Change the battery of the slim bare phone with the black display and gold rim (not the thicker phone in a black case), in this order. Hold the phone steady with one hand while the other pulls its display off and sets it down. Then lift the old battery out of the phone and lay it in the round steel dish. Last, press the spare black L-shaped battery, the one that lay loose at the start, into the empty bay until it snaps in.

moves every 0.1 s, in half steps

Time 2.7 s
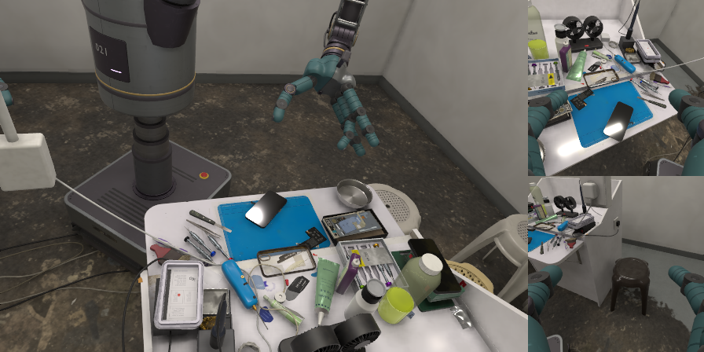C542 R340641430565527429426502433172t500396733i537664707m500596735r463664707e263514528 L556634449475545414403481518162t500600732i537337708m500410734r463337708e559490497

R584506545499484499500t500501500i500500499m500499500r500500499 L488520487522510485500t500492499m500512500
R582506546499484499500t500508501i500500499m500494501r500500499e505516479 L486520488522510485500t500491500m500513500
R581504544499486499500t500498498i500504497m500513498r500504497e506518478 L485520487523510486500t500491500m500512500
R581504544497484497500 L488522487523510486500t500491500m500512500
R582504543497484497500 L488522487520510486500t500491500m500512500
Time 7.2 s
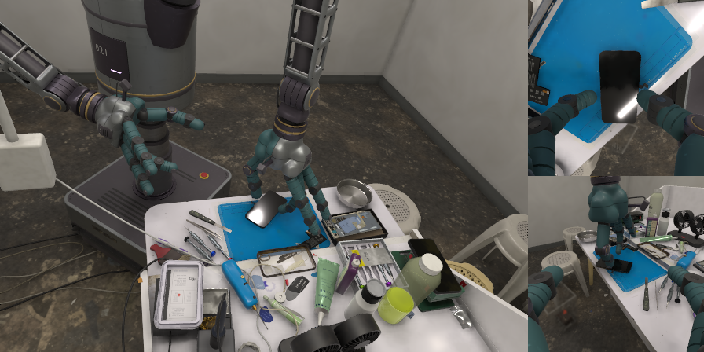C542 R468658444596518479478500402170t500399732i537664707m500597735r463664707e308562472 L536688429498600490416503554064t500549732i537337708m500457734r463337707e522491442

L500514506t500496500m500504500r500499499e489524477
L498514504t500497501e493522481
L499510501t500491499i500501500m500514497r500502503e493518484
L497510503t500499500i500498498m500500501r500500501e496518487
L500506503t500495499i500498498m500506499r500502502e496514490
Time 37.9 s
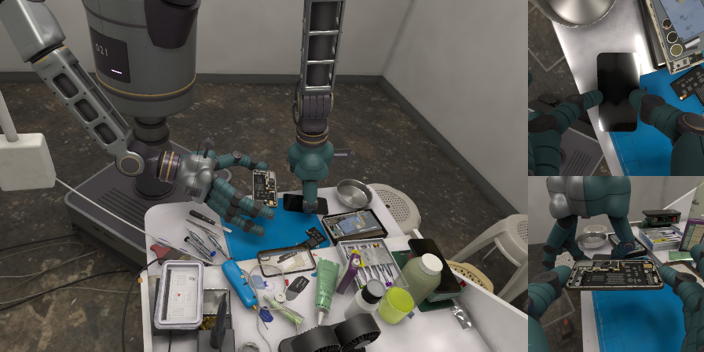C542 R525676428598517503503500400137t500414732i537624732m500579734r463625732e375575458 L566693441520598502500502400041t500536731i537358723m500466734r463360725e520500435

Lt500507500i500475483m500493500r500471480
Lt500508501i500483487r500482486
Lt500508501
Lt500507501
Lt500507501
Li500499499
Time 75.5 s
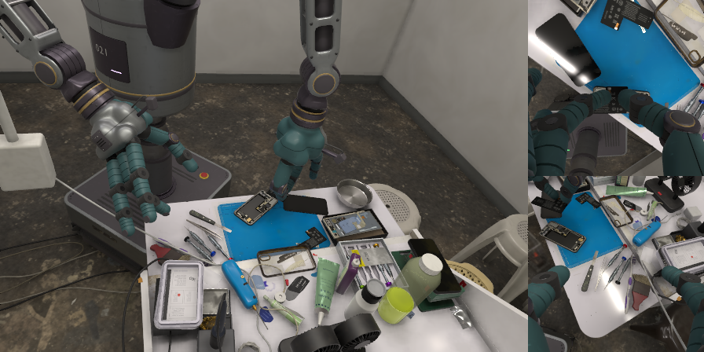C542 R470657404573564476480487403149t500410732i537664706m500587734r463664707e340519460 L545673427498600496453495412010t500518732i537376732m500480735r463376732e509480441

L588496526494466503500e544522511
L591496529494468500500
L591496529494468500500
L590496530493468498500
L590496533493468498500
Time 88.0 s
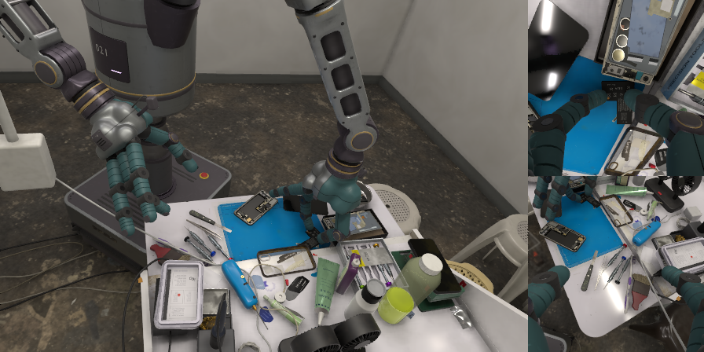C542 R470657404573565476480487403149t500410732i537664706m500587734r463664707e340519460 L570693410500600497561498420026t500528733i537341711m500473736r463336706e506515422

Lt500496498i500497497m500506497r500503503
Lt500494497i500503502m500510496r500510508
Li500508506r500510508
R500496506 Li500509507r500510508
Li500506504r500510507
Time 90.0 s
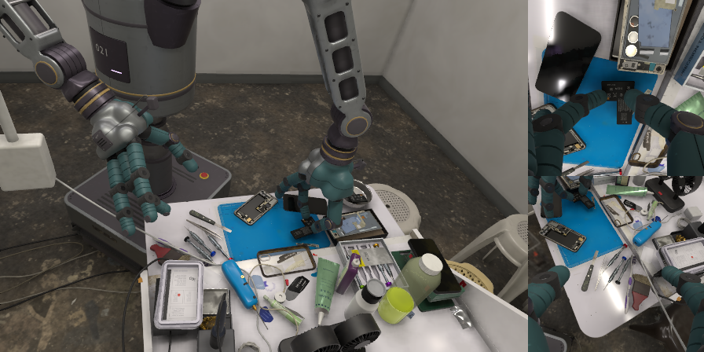C542 R470657404573565476480487403149t500410732i537664706m500587734r463664707e340519460 L565688417500600496546497411026t500528732i537358724m500473735r463375732e508506425

L448470530501532501500
L440478524501534501500
L436486520501536501500
L435492515503536503500
L435494513503536503500
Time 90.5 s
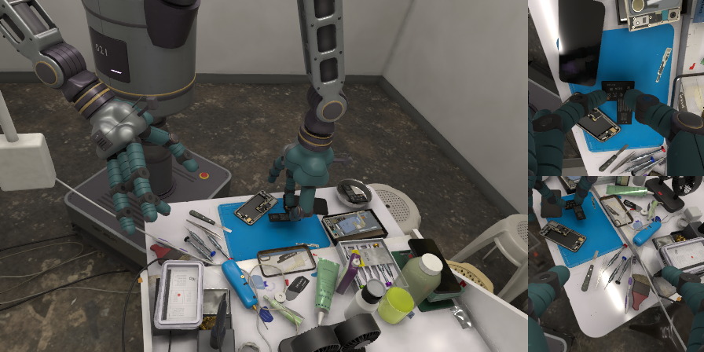C542 R470657404573564476480487403149t500410732i537664706m500587734r463664707e340519460 L549684422499600498515498401026t500528732i537358724m500473735r463375732e507495430

L433496511503536503500
L432496512503536503500
L432496512503536503500
L435496513501536501500
L435496513501536501500
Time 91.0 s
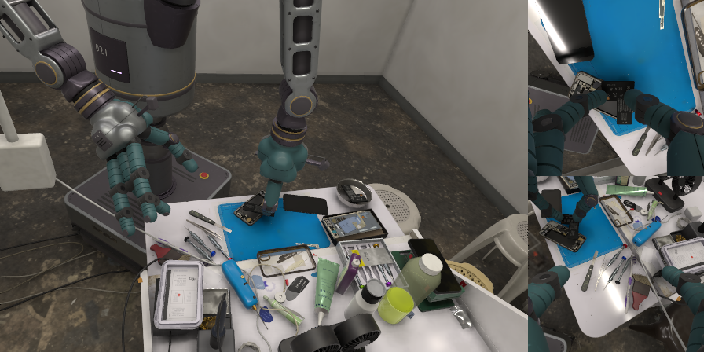C542 R470657404573564476480487403149t500410732i537664706m500587734r463664707e340519460 L532684424499600500481500402026t500528732i537358724m500473735r463375732e506489433

L433496514501534504500
L446496510501542504500
L472496508500558503500
L494498506500574503500
L501498504498586504500
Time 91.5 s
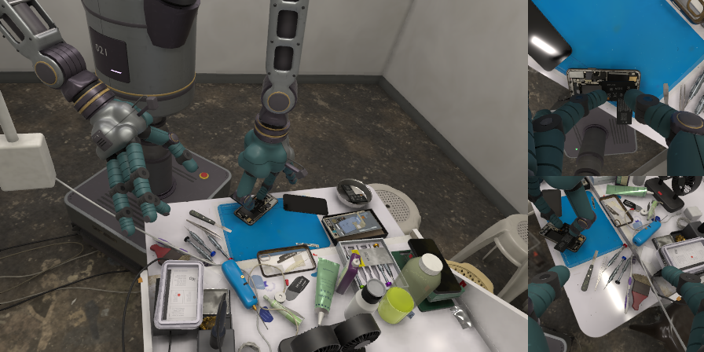C542 R470657404573565476480487403149t500410732i537664706m500587734r463664707e341519460 L524684426499600501434500425026t500528732i537358724m500473735r463375732e508487435

L500498503498592504500
L500496503497596503500
L497496503497596503500
L500496503497594503500
L500496503500586503500
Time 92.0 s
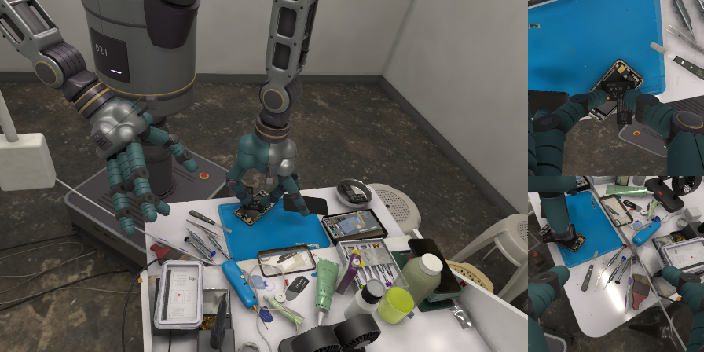C542 R470657404573565476480487403149t500410732i537664706m500587734r463664707e340519460 L524684426498600500400498503026t500528732i537358724m500473735r463375732e514487439

L499496501500578503500
L497502503499564501500
L500512503500548500500
L500520503500538500500
L499522501500536500500
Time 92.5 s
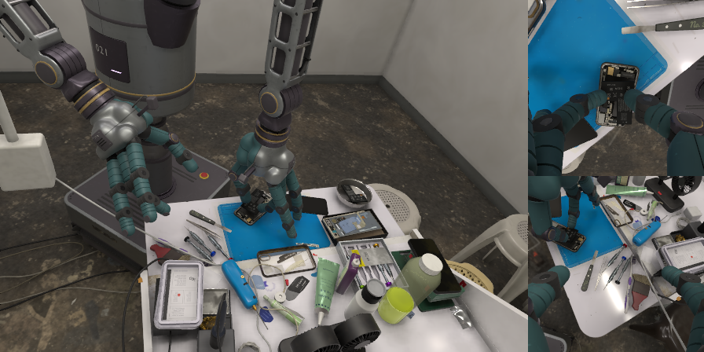C542 R470657404573565476480487403149t500410732i537664706m500587734r463664707e341519460 L524688426498600501415497552026t500528732i537358724m500473735r463375732e516489439

L500516503499528499500
L500506503500514500500
hold
hold
L498496504499498499500
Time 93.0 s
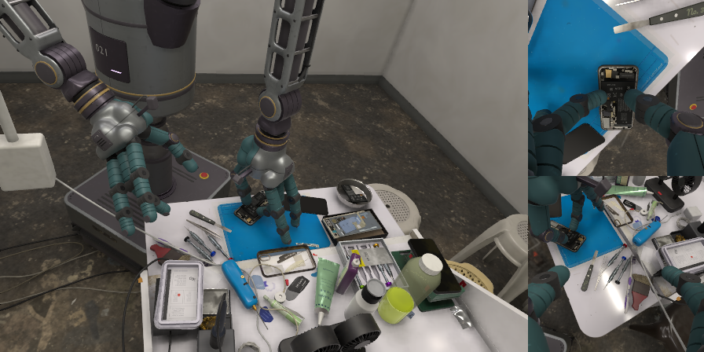C542 R470657404573565476480487403149t500410732i537664706m500587734r463664707e341519460 L524690426498600502420497560026t500528732i537358724m500473735r463375732e517492438

L497496503499500499500
hold
hold
hold
L501500504501502501500
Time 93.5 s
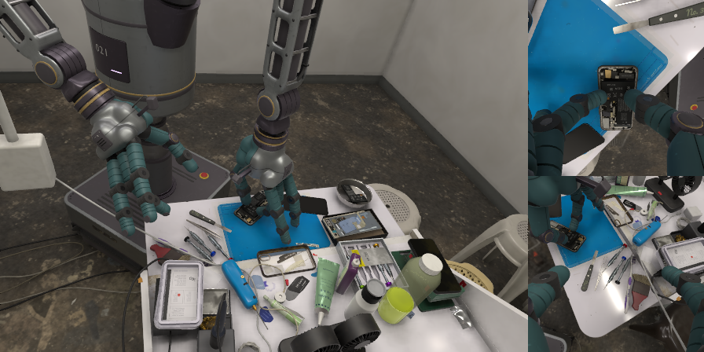C542 R470657404573565476480487403149t500410732i537664706m500587734r463664707e341519460 L523690426498600501420498560026t500528732i537358724m500473735r463375732e517492438

L501504504
L501506504501502504500
L498506504
hold
L499498501
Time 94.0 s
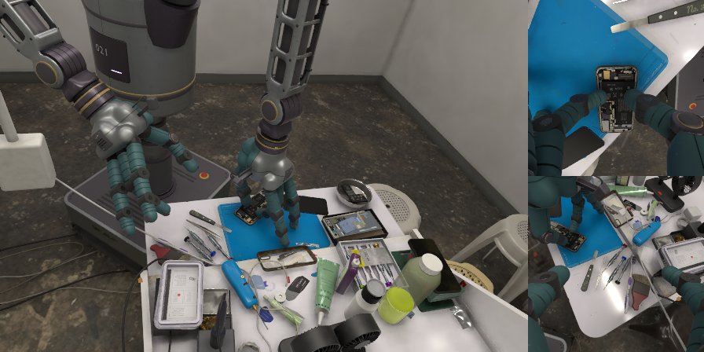C542 R470657404573565476480487403149t500410732i537664706m500587734r463664707e341519460 L524692426496600502421495561026t500528732i537357724m500473735r463375732e519494438

hold
hold
hold
hold
hold
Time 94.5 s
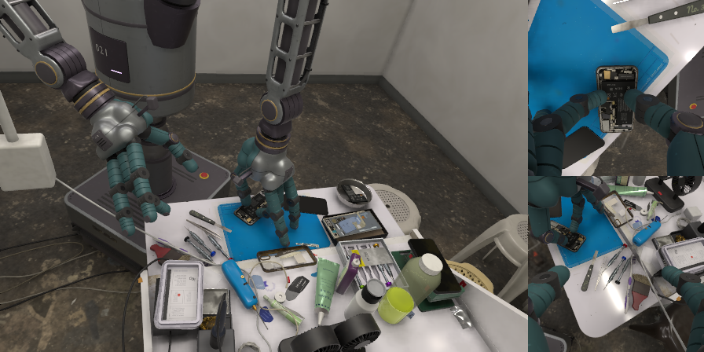C542 R470657404573565476480487403149t500410732i537664706m500587734r463664707e341519460 L524692426496600502421496561026t500528732i537357724m500473735r463375732e519494438

L500496503
hold
hold
hold
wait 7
L498498504
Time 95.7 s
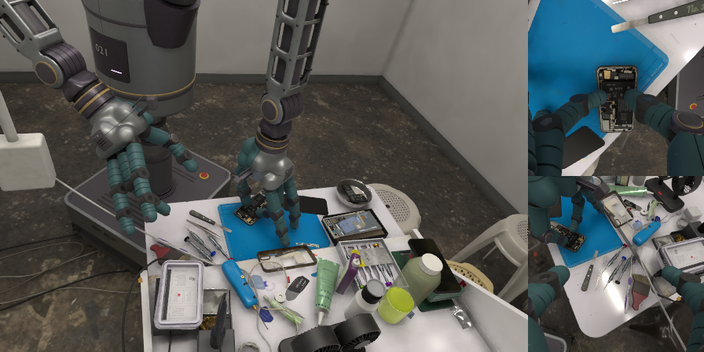C542 R470657404573565476480487403149t500410732i537664706m500587734r463664707e341519460 L524692426496600502421496561026t500528732i537357724m500473735r463375732e519494438

hold
L498500504
hold
L500500503
hold
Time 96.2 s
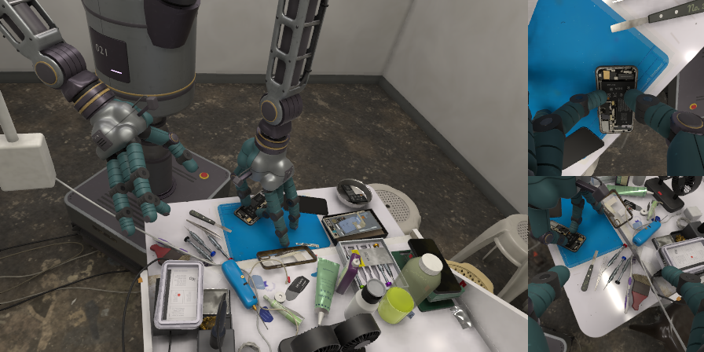C542 R470657404573565476480487403149t500410732i537664706m500587734r463664707e341519460 L524692426496600502421496561026t500528732i537357724m500473735r463375732e519495438

hold
hold
hold
hold
hold
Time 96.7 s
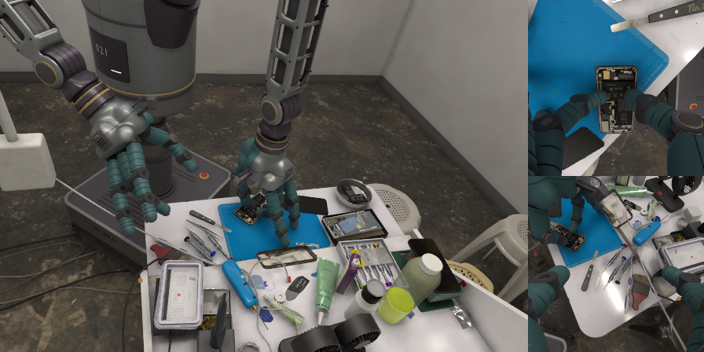C542 R470657404573565476480487403149t500410732i537664706m500587734r463664707e341519460 L524692426496600502421496561026t500528732i537357724m500473735r463375732e519495438

L499498501
L499500501
L499500501
hold
L499500501501500501500
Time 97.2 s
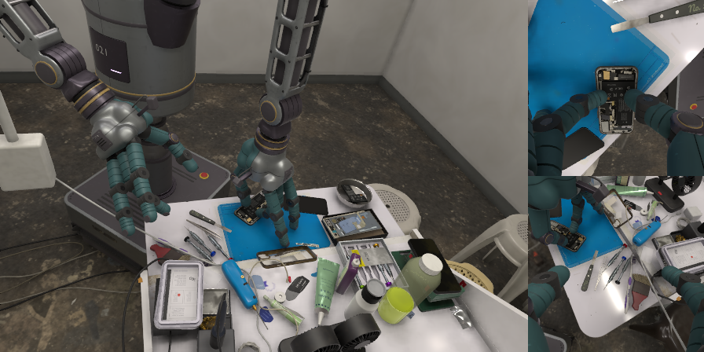C542 R470657404573565476480487403149t500410732i537664706m500587734r463664707e341519460 L524692426496600502421496561026t500528732i537357724m500473735r463375732e519495437

hold
hold
hold
hold
hold
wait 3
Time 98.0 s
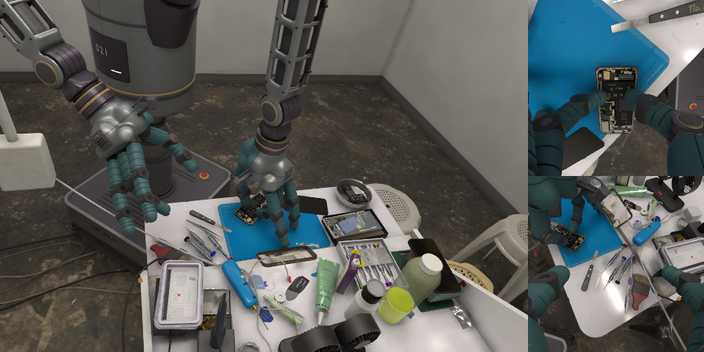C542 R470657404573565476480487403149t500410732i537664706m500587734r463664707e341519460 L524693426496600503421495561026t500528732i537357724m500474734r463375732e519495437

L497498503497500497500i500498499r500499500
L496494504494500494500t500496498i500492494m500506498r500487493
L496490504494500494500t500501499i500491493m500501499r500473485
L497488506t500503500i500482486m500498500r500474484
L498486504499500499500t500503500i500483486m500497500r500479486
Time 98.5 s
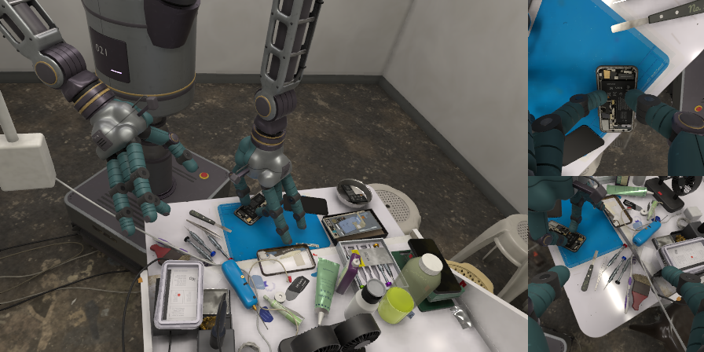C542 R470657404573564476480487403149t500410732i537664706m500587734r463664707e341519460 L523691427500600499421500561028t500530732i537347716m500473734r463349717e518493438

L500486503i500487489r500484487
L499490501i500492493
L499494501
hold
hold
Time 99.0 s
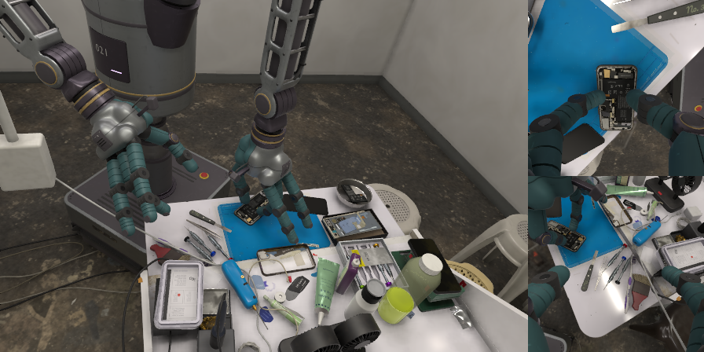C542 R470657404573565476480487403149t500410732i537664706m500587734r463664707e341519460 L523690426500600499421501561032t500531732i537335706m500471734r463336707e517492438

L501494516500484500500t500495500m500505500
L504492530499468501500
L505492537499460501500t500495500m500505500
L505492534500456503500t500495500m500505500
L499496523500434503500t500497499i500501501m500505498r500501501
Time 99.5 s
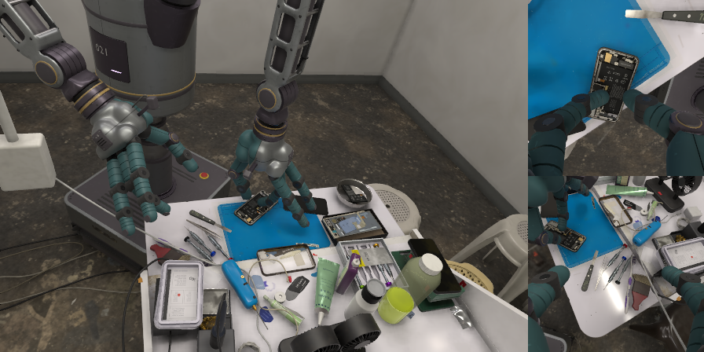C542 R470657404573565476480487403149t500410732i537664706m500587734r463664707e340519460 L524689433499600499406500533019t500525732i537335706m500477734r463336707e521491442

L501496510500410503500t500488496i500505504m500518493r500507506
L500498503500396503500t500498499i500501500m500503499r500500501
L500496503501394501500t500492497i500503502m500511496r500505504
L500496503500396500500t500504502i500497497m500492504r500496497
L499496501500402500500i500497498
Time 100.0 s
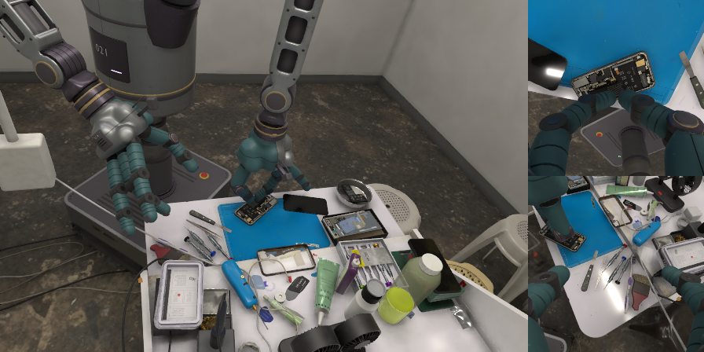C542 R470657404573565476480487403149t500410732i537664706m500587734r463664707e341519460 L524689433499600500419499442006t500520730i537338708m500485732r463338708e524491444

L500506503500426500500
L499512501499456501500
L500514503497482500500
L500510503
L498506504499500499500
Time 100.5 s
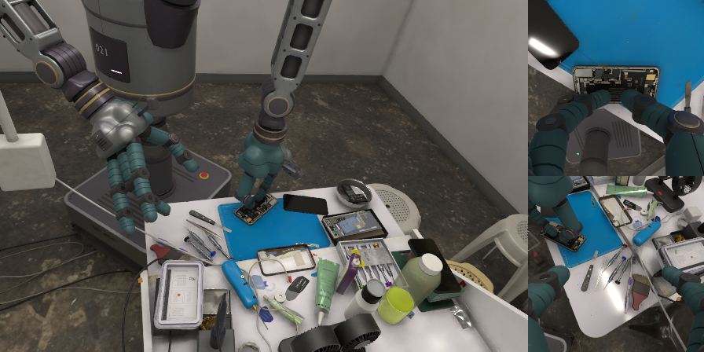C542 R470657404573565476480487403149t500410732i537664706m500587734r463664707e341519460 L524692433499600499440499420014t500523731i537335706m500480734r463336707e529494446

L497506503
L498510504t500501501
L500512503
L498514504
L498518504t500498500i500502502m500505499r500502502
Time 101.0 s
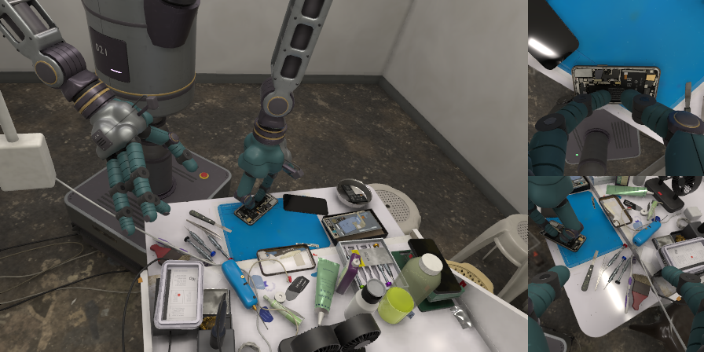C542 R470657404573564476480487403149t500410732i537664706m500587734r463664707e341519460 L524693433499600498440498420014t500522731i537336706m500479734r463336707e530495446

L498522504t500495499i500507506m500510497r500507506
L498526504t500492497i500512510m500514495r500512510
L500528506i500511509m500512496r500511509
L504528510t500497500i500510508m500504498r500510508
Lt500509505i500490491m500489504r500490491
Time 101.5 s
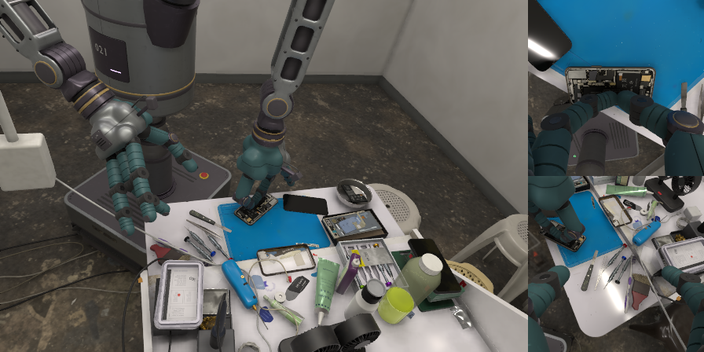C542 R470657404573564476480487403149t500410732i537664706m500587734r463664707e341519460 L523694432498600497440496420000t500515727i537349718m500490730r463349718e533497448

R501496504 Lt500511507i500488490m500489505r500488490
Lt500512507m500489505
Lt500513507i500495496m500488505r500495496
L505526511t500517507m500484505
L504516510t500523507m500477505
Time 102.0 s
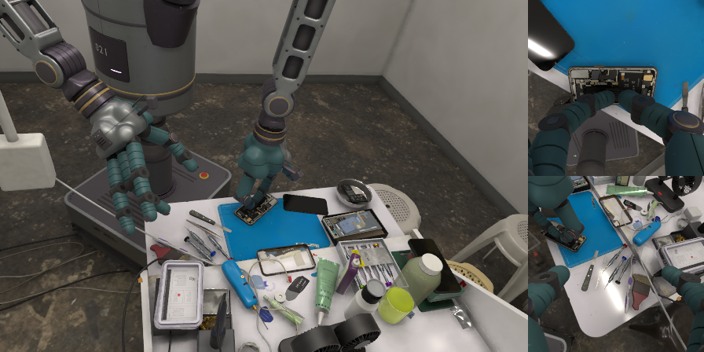C542 R470657404573564476480487403149t500410732i537664706m500587734r463664707e341519460 L524693433498600497440496420006t500520729i537337708m500485732r463337708e533496449

L503506509t500525507m500475505
L500496506t500525506m500476504
L494486503t500523505m500480504r500498498
R498496504 L490478504t500516503
L486472505t500492497i500499499m500507498r500499499
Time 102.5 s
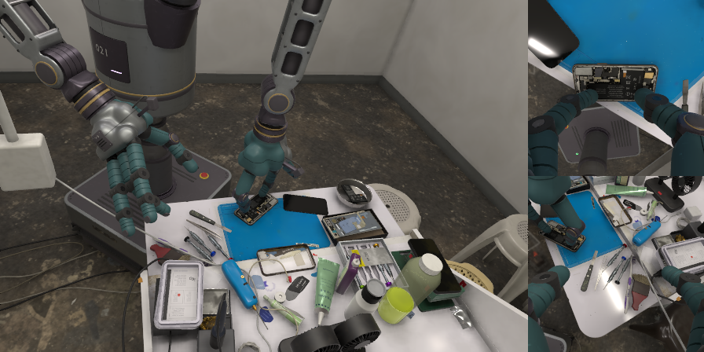C542 R470657404573565476480487403149t500410732i537664706m500587734r463664707e340519460 L524690433499600498440498420060t500546736i537337708m500458737r463338709e529493447

L480470505503502497500t500474493i500503502m500528492r500502502
L477474505t500487496i500498498m500509498r500498498
L483482502m500503501r500497497
Lt500503501i500496496r500496496
Li500494494m500499501r500495496
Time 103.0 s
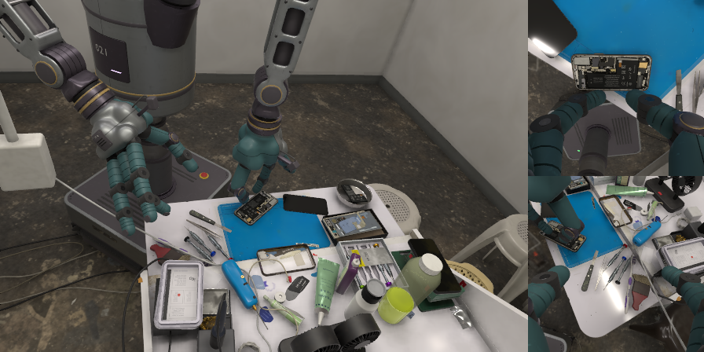C542 R470657404573564476480487403149t500410732i537664706m500587734r463664707e341519460 L520686433500600499439500420031t500531732i537341712m500471735r463340710e523488445

Lr500495495
Li500496496r500497497
Li500496496
L497498503
L497498503i500496496
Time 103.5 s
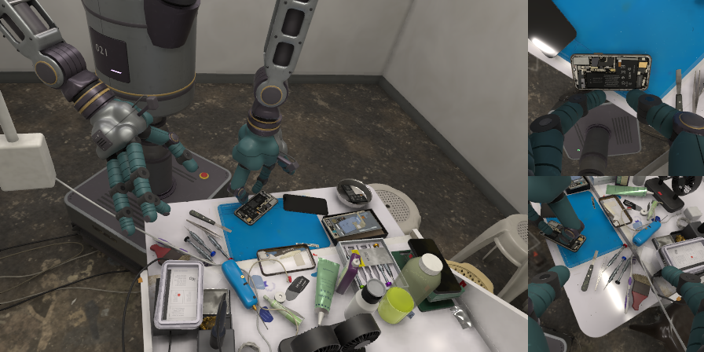C542 R470657404573565476480487403149t500410732i537664706m500587734r463664707e341519460 L520686433500600500439500421031t500531732i537343713m500471735r463336706e523488445

L497498503i500496496
Li500496496
Li500491492
hold
L496488507499500496500t500505500m500495500
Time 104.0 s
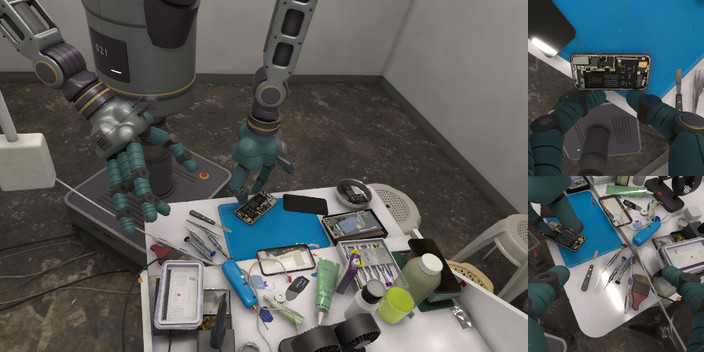C542 R470657404573565476480487403149t500410732i537664706m500587734r463664707e341519460 L520686433500600500439500421031t500531732i537342712m500471735r463336706e523488445

L493472513495502491500t500511500m500489500
L493458515490504487500t500516500i500494494m500484500
L497452517486504486500t500518500i500494494m500482500
L494448522482506481500t500517500m500484500
L494444528479508478500i500496496
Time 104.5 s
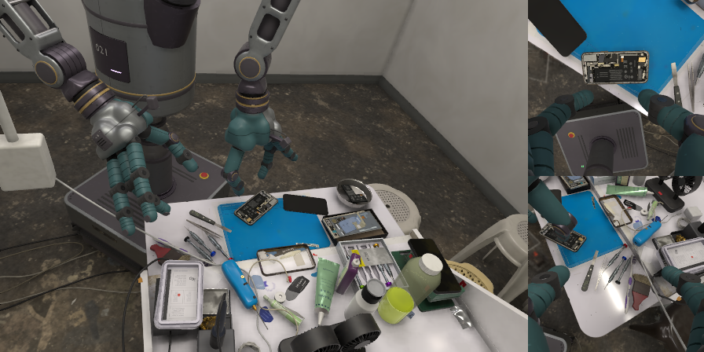C542 R470657404573565476480487403149t500410732i537664706m500587734r463664707e340519460 L519675438514598489436501423075t500553732i537340711m500449735r463336707e531482457

L492446532475510477500
L495458530476508481500i500496496
L495476518485504490500i500496496
Li500496496
Li500496496
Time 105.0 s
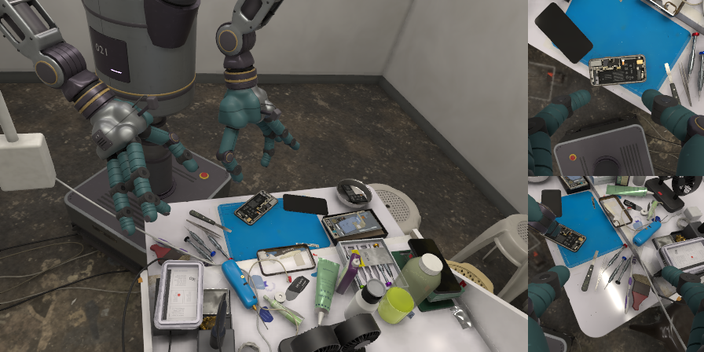C542 R470657404573565476480487403149t500410732i537664706m500587734r463664707e340519460 L518668441525594476432499427082t500557732i537343713m500446735r463336706e537483463

Li500496496
Li500496496
Li500492492
L501496504
hold
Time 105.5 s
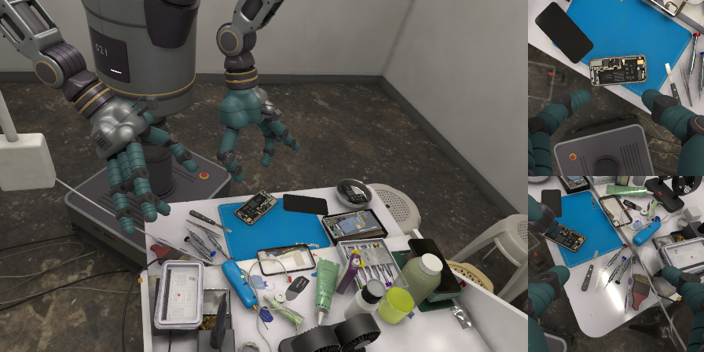C542 R470657404573565476480487403149t500410732i537664706m500587734r463664707e341519460 L519668442524594477432499426082t500557732i537344714m500446735r463336706e537483464

L501496504
Li500492493
hold
Li500496496
L504498490500494503500t500494500i500495495m500506500
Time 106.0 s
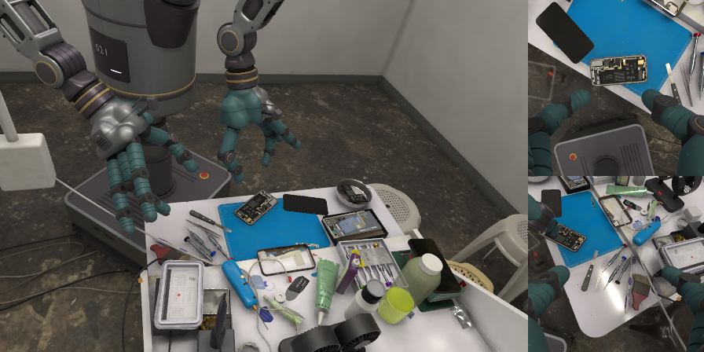C542 R470657404573565476480487403149t500410732i537664706m500587734r463664707e341519460 L519668442524594477432499426082t500557732i537342712m500446735r463336706e537482464

L512500466501480507500t500488500m500511500
L518500447504468510500t500496499i500494495m500506499r500501501
L517498440504464513500t500486497i500498498m500521495r500507506
L517496440503464511500t500496500i500495495m500503500r500500499
L520496442503466511500t500492499i500497497m500509499r500501501
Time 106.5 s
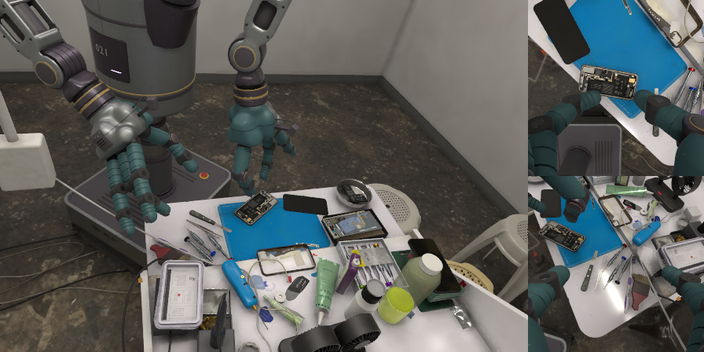C542 R470657404573565476480487403149t500410732i537664706m500587734r463664707e341519460 L523669428520597486457496410053t500544731i537342712m500462733r463339709e532478461

L520498442503466511500t500483496i500500499m500522494r500506505
L520498442503466511500t500501501i500496496m500496501r500498498
L518498444504468510500i500496496m500490503e472504468
L517496448503470509500i500494495r500494495e492514480
L517498451501472507500i500495496e517524495
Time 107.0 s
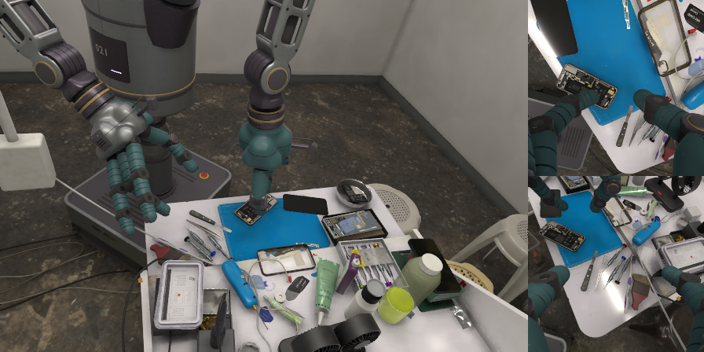C542 R470657404573565476480487403149t500410732i537664706m500587734r463664707e341518460 L528670413513599494486496401056t500543732i537345715m500459734r463336706e525477454

L518502452500470508500
L520508451501470510500i500494494
L517514451501472510500i500494494
L515520452500474508500i500494494
L514524456497476508500i500493494
